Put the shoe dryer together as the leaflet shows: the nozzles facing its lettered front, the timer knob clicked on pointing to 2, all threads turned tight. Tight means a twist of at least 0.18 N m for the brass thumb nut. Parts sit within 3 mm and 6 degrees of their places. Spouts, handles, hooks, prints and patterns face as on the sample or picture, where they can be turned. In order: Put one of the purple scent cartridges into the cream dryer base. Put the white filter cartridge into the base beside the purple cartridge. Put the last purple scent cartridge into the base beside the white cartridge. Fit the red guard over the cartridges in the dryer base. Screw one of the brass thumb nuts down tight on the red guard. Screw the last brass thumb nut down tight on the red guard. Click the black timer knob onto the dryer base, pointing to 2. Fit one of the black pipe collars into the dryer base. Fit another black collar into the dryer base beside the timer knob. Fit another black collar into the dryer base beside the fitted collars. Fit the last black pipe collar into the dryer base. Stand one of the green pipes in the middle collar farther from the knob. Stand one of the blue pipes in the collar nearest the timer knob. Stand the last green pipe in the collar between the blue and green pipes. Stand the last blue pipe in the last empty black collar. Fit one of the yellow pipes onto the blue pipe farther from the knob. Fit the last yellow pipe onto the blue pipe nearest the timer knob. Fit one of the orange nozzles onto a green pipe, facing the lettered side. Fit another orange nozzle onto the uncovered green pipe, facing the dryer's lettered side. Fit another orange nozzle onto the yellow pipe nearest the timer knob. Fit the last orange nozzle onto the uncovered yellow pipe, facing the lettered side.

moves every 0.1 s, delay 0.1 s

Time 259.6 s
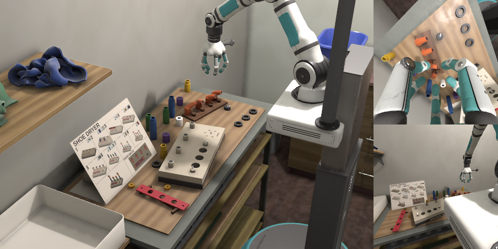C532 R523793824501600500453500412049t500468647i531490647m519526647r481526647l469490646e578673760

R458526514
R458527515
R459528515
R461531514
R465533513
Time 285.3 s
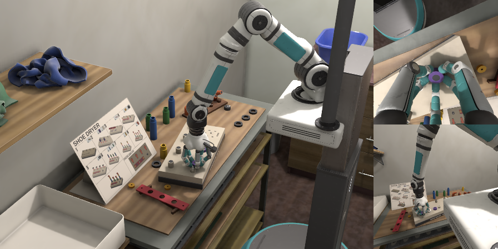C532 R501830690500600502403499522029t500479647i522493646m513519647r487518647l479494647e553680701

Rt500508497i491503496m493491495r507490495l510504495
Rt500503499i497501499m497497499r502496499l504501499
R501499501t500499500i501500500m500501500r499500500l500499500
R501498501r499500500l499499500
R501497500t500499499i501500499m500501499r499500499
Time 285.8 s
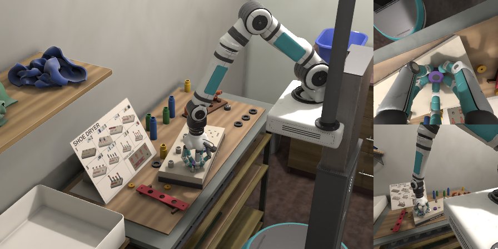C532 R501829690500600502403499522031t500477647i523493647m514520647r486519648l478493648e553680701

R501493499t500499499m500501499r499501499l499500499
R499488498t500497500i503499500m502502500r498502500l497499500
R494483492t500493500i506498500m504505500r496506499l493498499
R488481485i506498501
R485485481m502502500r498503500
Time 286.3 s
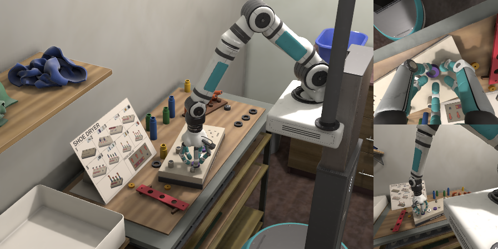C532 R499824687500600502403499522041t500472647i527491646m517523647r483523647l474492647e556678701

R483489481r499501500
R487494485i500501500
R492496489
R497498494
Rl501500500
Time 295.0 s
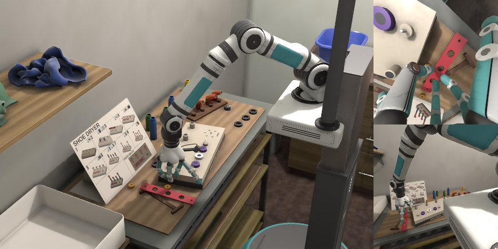C532 R477828663500600501431500427027t500478647i613464629m512517647r487517647l388464630e546693690

R497517489501470502500t500489500m507510499r493509500
R498514491501482502500t500489500m507510500r493509500
R498509494500492501500t500492500m505508500r495508500
R500504497
Rt500498500
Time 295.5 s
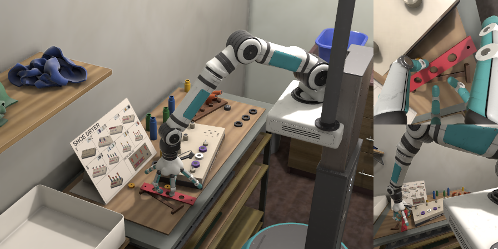C532 R474836658497600501462500407059t500462647i613463629m522530647r478530647l388464630e543701686

R501499500500500501500r499501500
hold
hold
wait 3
R502506501
R502514501
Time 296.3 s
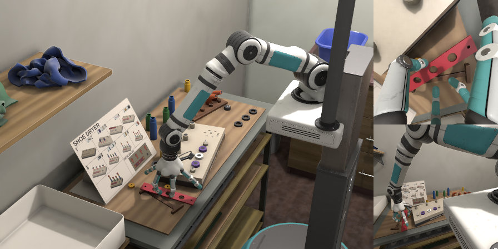C532 R474836657496600501462500407062t500461647i613463629m523532647r477532647l388464630e543701685

R501516501
R501512501
R501506501
hold
R502501501
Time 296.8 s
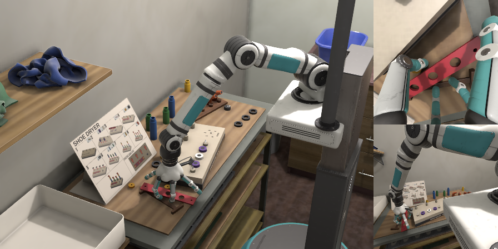C532 R474843658496600501462500407061t500461647i613463629m523532647r478531646l388464630e541705685

hold
Rt500502500m499498500r500500501
Rt500505500m497496500r502497501
R502502501t500505500
Rt500505500m497496500r502496500
Rt500505500m497496500r502496500
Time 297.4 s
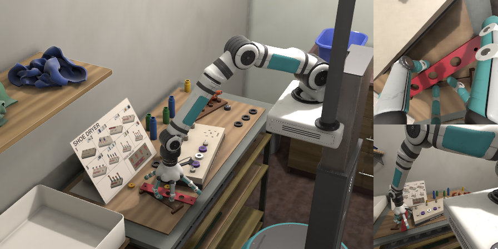C532 R474843658495600501462499407054t500466647i613463629m520528647r479530646l388464630e541705685

Rt500505500m497496500
Rt500505500m497496500
Rt500505500m497496500r502497501
R503502501t500500499m500499500r502497501
Rt500499499
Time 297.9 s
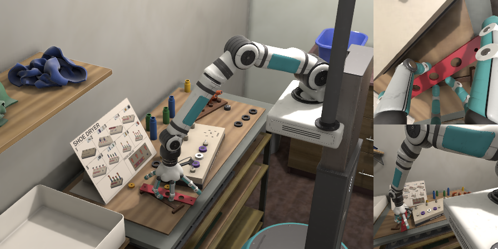C532 R474843658495600501462499407046t500471647i613463629m517525648r481527646l388464630e541705685

Rr503496500
Rr503495500
Rm500500499
Rt500503499m497497499r500499500
Rt500511496i496501504m494492497r502496498l504501503
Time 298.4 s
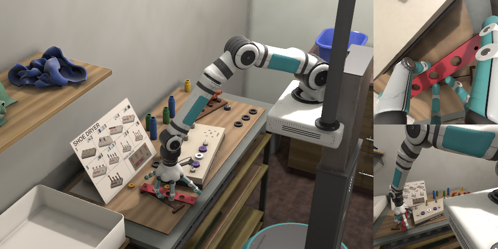C532 R474843658495600501462499407044t500469647i613463629m518524647r484523646l388464630e541705685

Rt500517492i494502505m491488494r505491495l506502505
Rt500518491i494502505m492488493r507489495l506502505
Ri494502505m493488494l506502505
Rt500517492i494502505m494487494r505489496l506502505
Rt500514494m496489496r504491497
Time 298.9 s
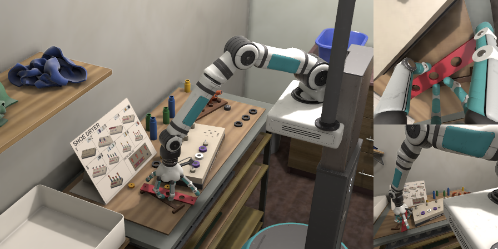C532 R474843658496600501462499407040t500471646i606466635m514522646r485523645l395466636e541706685

R503500501t500506498i499500500m498495499r502496499l500500499
R503499501t500499500i504499497m499500500r500501500l496499497
R502497501m500500499
R502494500m500501499r500501499
R501490499t500500499m501501499
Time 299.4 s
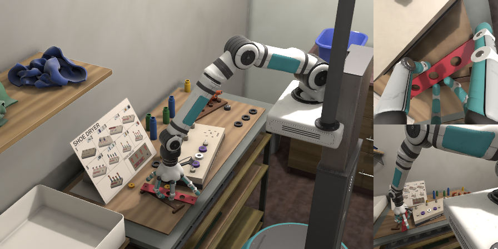C532 R474843658496600501462500407043t500469646i606466635m515524646r484525645l394466635e541705685

R500488498t500498500m501502500r498502500
R499488493t500494500i501499499m505506500r495505501l499499499
R497491487t500490500i503499497m508509500r493508501l496499497
R496494486t500489500i505498496m509510501r492510501l495498496
R497497487t500488500m509510501r492510501l496499496
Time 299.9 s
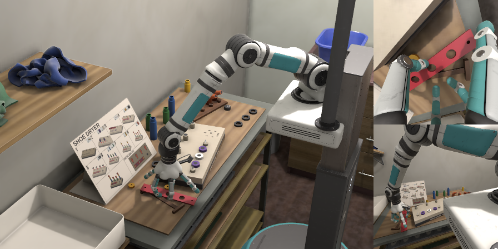C532 R473838654496600501462500407060t500461646i608465633m521531646r479531646l391465633e542704684

R498498492t500489501i503499497m508510501r492510501
Rt500492500m506508500r494508500l498499498
Rt500495500i501500499r496504500
Rm502502500r498502500
hold
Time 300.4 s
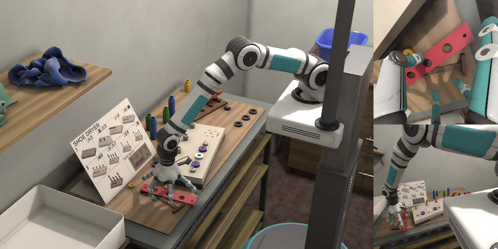C532 R472837651496600501462500407089t500447646i612464630m530543647r469542646l389464631e542705682

Rt500496501m503503501r497503501
Rt500485503m509512503r491512503
Rt500476503m516522502r484522502
Rt500472499m517524499r483524499
Rt500477497m513518497r487518497
Rt500487497
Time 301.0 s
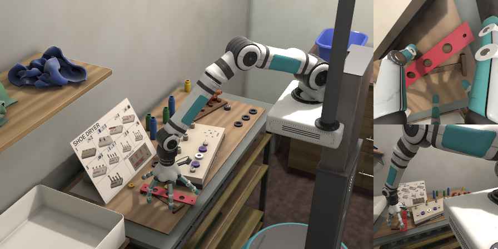C532 R472837651496600501462500407139t500423649i612464629m546563649r454563649l388463630e542705682

hold
hold
Rt500501500
Rt500509500m498497500r502497500
Rt500513500m496494500r504494500
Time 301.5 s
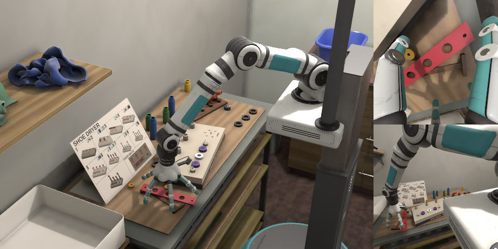C532 R472837651496600501462500407158t500410646i612464629m552572647r447572647l388463630e542705682

Rt500511500m494492500r506492500
Rt500508500m494492500r506492500
Rt500506500m494492500r506492500
Rm494492500r506492500
Rt500504500m494492500r506491500
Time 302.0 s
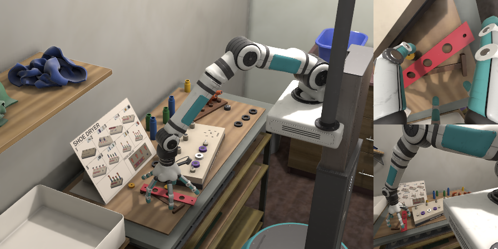C532 R472837651496600501462500407134t500426647i612464629m544561647r455561647l388463630e542705682

Rt500505500m494492500r507491500
Rt500507500m494491500r507491500
Rt500508500m494491500r507491500
Rt500508500m494491500r506491500
Rt500507500m493491500r506491500
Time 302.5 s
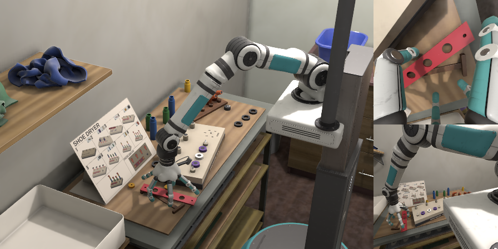C532 R472837651496600501462500407106t500435647i612464629m535548647r465548647l388463630e542705682

Rt500507500m493491500r507491500
Rt500508500m493491497r507491496
Rt500509500m493491493r507491492
Rt500510500m497496497r503496497
Rt500510497m498497496r502497496
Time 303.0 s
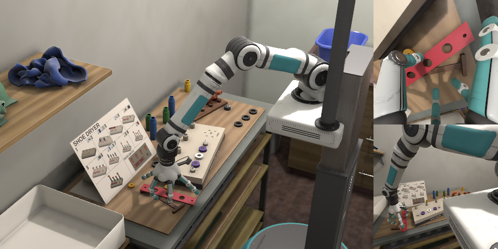C532 R472837651496600501462500407074t500448647i612464629m525534644r476533643l388463630e542705682

Rt500511493m499498497
Rt500502500m499498499r501498499
Rt500506501i497501503m496494497r504495497l502501502
Rt500502497i501500500m500500499r500500499l500500499
Rt500504497i499500500m499499499r501499499l500500499
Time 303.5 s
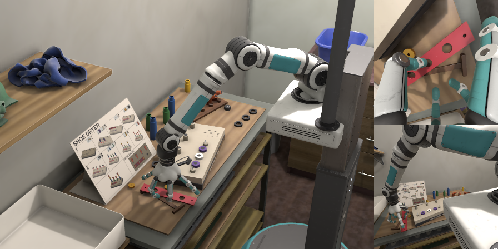C532 R472837651496600501462500407060t500459645i612464630m522529640r479529639l388463630e542705682

Rt500508496i497501502m497496498r503496498l502501501
Rt500500498i502499498m501502500r499502501l498499498
Ri502499498r498503501l495499496
Ri504499496l494498495
R502499502i503499497
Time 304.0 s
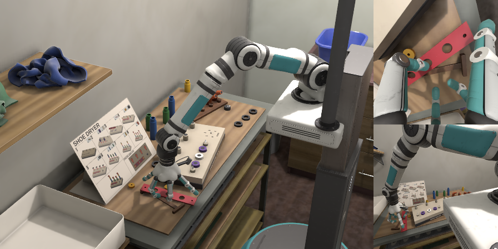C532 R472837651496600501462500407055t500464640i610464632m521529638r479529639l391465633e542705682

R502499502500499500500
R502499502
R502499502
R502499502
R502499503
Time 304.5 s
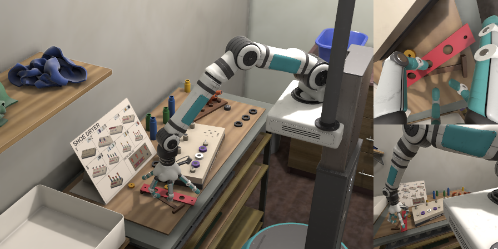C532 R472838651496600501463500407059t500463639i613463629m522530639r478530639l388464630e542705682

R502499503
R502499503
R502499503
R502499503
R502499503500499500500
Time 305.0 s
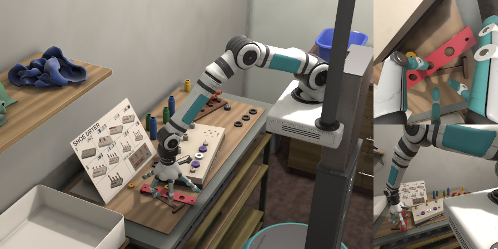C532 R473838653496600501463500407059t500463639i613463629m522530639r478530639l388464630e542704683

R502499503
R503499503
R503499503
R502500503
R502500503
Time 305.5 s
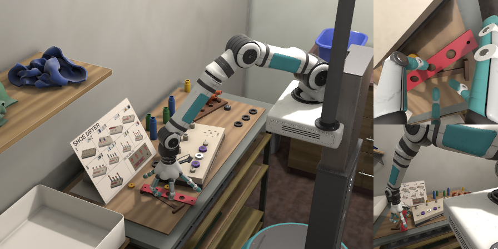C532 R473838654497600501464500407059t500463639i613463629m522530639r478530639l388464630e542704684

R503500503
R502499503
R502499503
R502499502500499500500
R502499502
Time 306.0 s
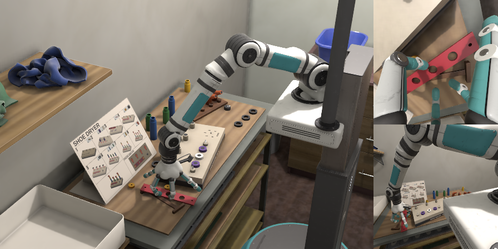C532 R474838656497600501464500407059t500463639i613463629m522530639r478530639l388464630e542703684

R502499503
R502499503
R502499502
R502499502
R502499502
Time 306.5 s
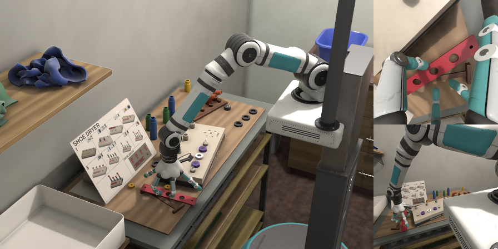C532 R474838657497600501465500406059t500463639i613463629m522530639r478530639l388464630e542703685

R502499502
hold
R502499501
hold
R501499501
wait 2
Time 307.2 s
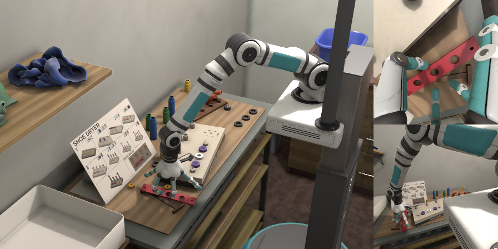C532 R474839657497600501465500406059t500463639i613463629m522530639r478530639l388464630e542703685

R501500500
R501505500500499501500
R502510500
R502511499
R501509499
R501505500
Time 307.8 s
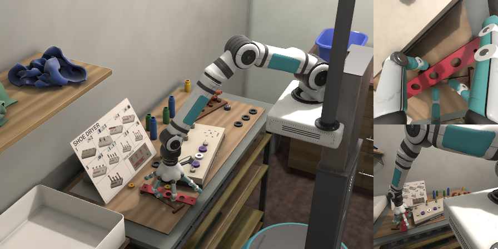C532 R474843657496600501465500406059t500463639i613463629m522530639r478530639l388464630e541705684

R501503500t500500499
hold
hold
hold
R501500501t500503497m498497496r502497496
R501501501t500505494m497496494r503496494
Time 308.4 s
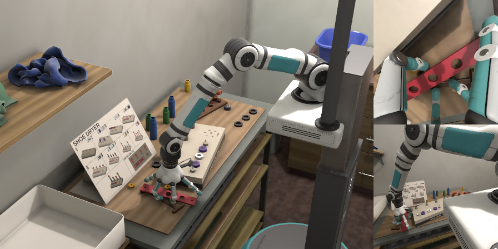C532 R474845657496600501466500406058t500463638i613463629m522530638r478530639l388464630e541707684

R501502501m497496495r503496495
R502501501m497496498r503496497
R502500501m497496500r503496499
R502500500t500501500m497496500
Rt500502500m497495500r503496500
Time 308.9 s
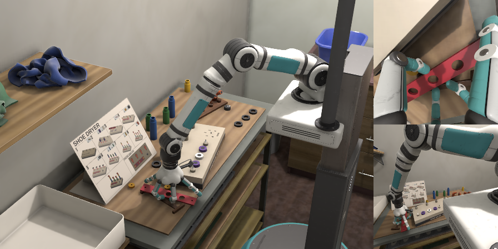C532 R474846657496600502466500406045t500468632i613463629m517524633r483524633l388464630e540708684

R501499500t500500502m500499500r503496500
Rt500499501m499499499r500499500
Rt500502499i498500501m498498498r501499498l499500499
Rt500505497i495502505m497496497r502497497l502501502
Rt500506497i494502505l506502505
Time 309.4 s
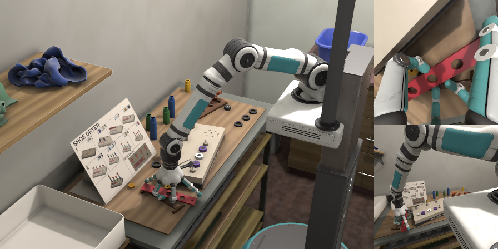C532 R474846657496600501465500406042t500468634i612463629m516522633r484522633l389464631e540708684

Ri494502505l507502506
Ri494502505r502496498l507502505
Ri494502505m498495498l506502505
Ri494502504l506502504
Ri494502504l506502504
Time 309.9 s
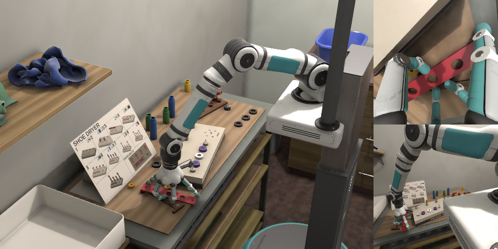C532 R474846657496600501465500406041t500469633i605466636m515522633r485522632l396466637e540708684

Ri494502504
Ri494502504l506502504
Rl506502504
R501498501
R501496501
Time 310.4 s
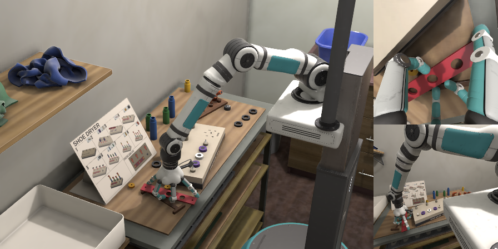C532 R474846657496600502465500406040t500469633i603466637m515522633r485522633l400467639e540708684

R501494500i494502504m499495498r501495498l505502503
R501492500i494502504
R501490500i494503504l505502503
R501490501
R502492501i494503504l505503503
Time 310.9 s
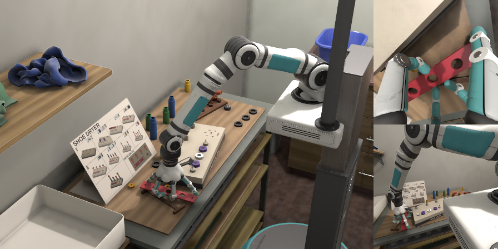C532 R474842657496600501466500406040t500469633i600467639m515522633r485522633l402467640e541705684

R501495500
hold
Ri494503504r500494497l505503503
hold
hold
Ri496502503l506503503
